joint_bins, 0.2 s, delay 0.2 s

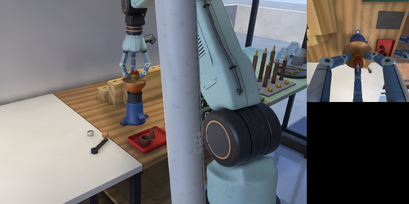R joints 14 23 79 3 69 -166, 515 -131 204, -1 0 -100, -87 49 0, 37, tips 0 -26 147, 23 14 147, -23 13 147. Torso joints 190. Base. Camera -306 468 552, 69 -59 -42, -64 -77 3

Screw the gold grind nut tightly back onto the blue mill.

128 128 129 128 127 207 34 128 131 126 124 126 126 131 126 125 128 128 128 128
